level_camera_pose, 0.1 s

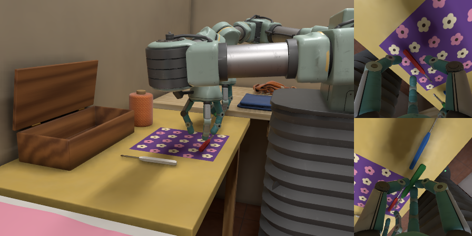R 147 244 1061, 0 100 0, 95 0 -32, 10, tips 0 -17 146, 9 8 144, -8 7 143. L 82 264 888, 0 100 -1, -89 0 45, 56, tips 0 37 147, 31 -18 147, -31 -18 147. Base. Camera 316, 1 25 97, 100 -3 0
R537561515500600500595500468010t500500500i500500500m500500500 L520566472500600499411500545056t500500500i500500500m500500500 B500500500

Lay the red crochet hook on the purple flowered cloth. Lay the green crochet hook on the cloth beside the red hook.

R527562499500600500595500468000t500509496i494494496m506495496 L511564463500600500435500576057i501500500
